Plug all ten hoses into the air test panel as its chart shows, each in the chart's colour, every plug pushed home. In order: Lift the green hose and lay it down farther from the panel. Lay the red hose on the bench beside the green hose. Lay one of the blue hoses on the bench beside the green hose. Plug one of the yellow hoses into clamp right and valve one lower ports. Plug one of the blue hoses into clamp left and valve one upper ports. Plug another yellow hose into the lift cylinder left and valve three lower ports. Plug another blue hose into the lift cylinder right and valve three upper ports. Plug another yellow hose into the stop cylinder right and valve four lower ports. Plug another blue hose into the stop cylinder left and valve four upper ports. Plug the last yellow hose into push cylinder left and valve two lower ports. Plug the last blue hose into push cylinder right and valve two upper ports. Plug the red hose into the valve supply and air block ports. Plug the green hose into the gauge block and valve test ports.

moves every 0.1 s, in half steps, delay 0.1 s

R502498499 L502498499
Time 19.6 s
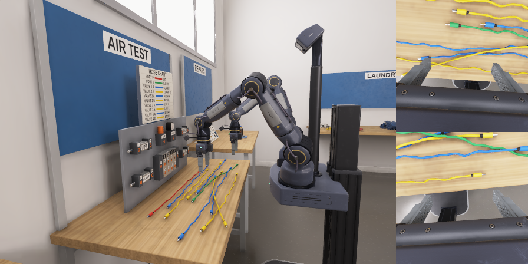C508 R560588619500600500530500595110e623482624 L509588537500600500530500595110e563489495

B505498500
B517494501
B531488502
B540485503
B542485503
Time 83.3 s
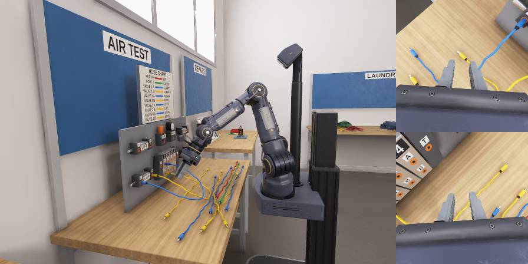C508 R501587618471582548586501551026e585501606 L480588498448582475457500590026e573498536

R527534571502536499500 L529522479500464500500
R527534571500538500500 L528522480500464500500
R528534570500538500500 L529522479500462500500
R527534568500536500500 L528522480500464500500
R527534568500536500500 L530522481500464500500
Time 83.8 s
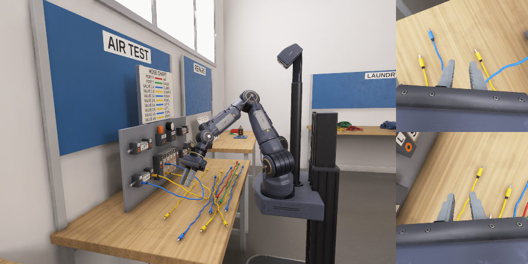C508 R508597638490582556598500517026e578504607 L487594492460582459428500569026e568507553

R527534568500538500500 L530522481498462501500
R526532566500536500500 L529522482498464501500
R526534566500536500500 L529526482500464500500
R523540559500532500500 L525544484500468500500
R517546541500522500500 L519570488500478500500
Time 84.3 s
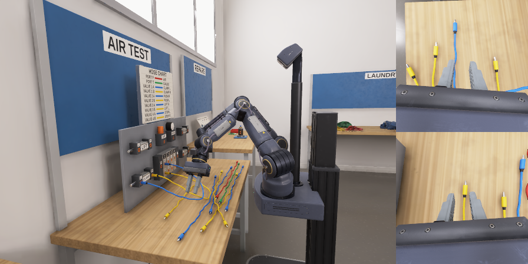C508 R515607657510582556598500482026e570510612 L495601487476581447408500540026e562520565

R511548524500514500500 L512588492500486500500
R505542508 L501590497
R503534501 L482574505
R502524499 L455544512
R502516499 L435518521e468546506
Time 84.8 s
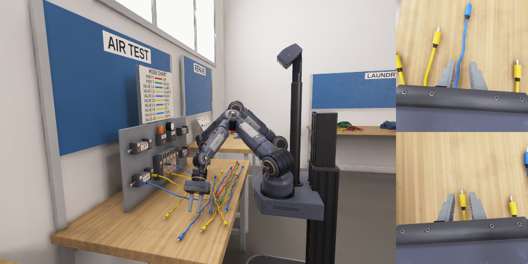C508 R517620663517582554596500470026e562518613 L494624486483581444404500529026e547534567

R502510499 L429504522e473542506
R502508499 L428500520e471538500
R501506497 L429498519e471536495
R502506499 L432498520e471534492
R502506499 L438498518e472532490
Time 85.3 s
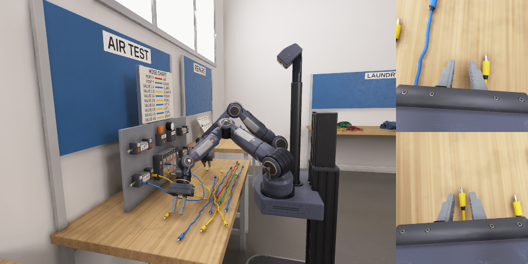C508 R517622663517582554596500471026e561519613 L476625491483581444404500529026e541543568

R502504499 L455498512e480522491
L480498506e488510493
Le496504498
hold
L502500499
